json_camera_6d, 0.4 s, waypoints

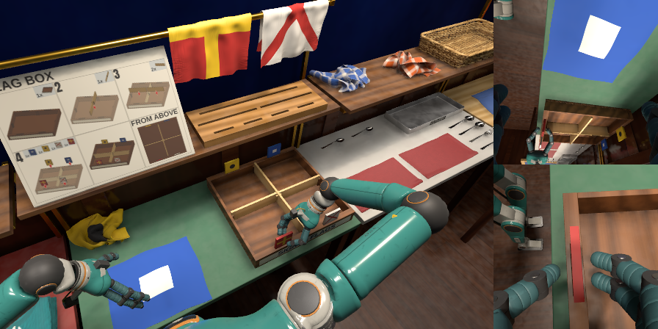R 134 244 1054, -53 73 43, -45 -67 59, 30, tips 0 -24 145, 12 23 146, -12 23 146. L -302 287 792, 35 35 87, -65 -58 49, 126, tips 0 75 145, 12 -74 147, -12 -74 147. Base. Camera 1795, 2 -70 -71
{"right": {"position": [0.134, 0.244, 1.054], "rotation": [-0.721, -0.119, -0.683, -0.446, -0.675, 0.588], "gripper": 0.030, "thumb": [0.000, -0.024, 0.145], "index": [0.012, 0.023, 0.146], "middle": [-0.012, 0.023, 0.146]}, "left": {"position": [-0.302, 0.287, 0.792], "rotation": [-0.676, 0.736, -0.024, -0.651, -0.581, 0.488], "gripper": 0.126, "thumb": [0.000, 0.075, 0.145], "index": [0.012, -0.074, 0.147], "middle": [-0.012, -0.074, 0.147]}, "base": [0.000, 0.000, 0.000]}

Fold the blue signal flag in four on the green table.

{"right": {"position": [0.140, 0.206, 1.022], "rotation": [-0.711, -0.087, -0.698, -0.476, -0.671, 0.568], "gripper": 0.050, "thumb": [0.000, -0.034, 0.145], "index": [0.012, 0.033, 0.146], "middle": [-0.012, 0.033, 0.147]}, "left": {"position": [-0.308, 0.287, 0.795], "rotation": [-0.699, 0.714, -0.036, -0.632, -0.594, 0.498], "gripper": 0.101, "thumb": [0.000, 0.059, 0.146], "index": [0.012, -0.057, 0.147], "middle": [-0.012, -0.057, 0.147]}, "base": [0.000, 0.000, 0.000]}
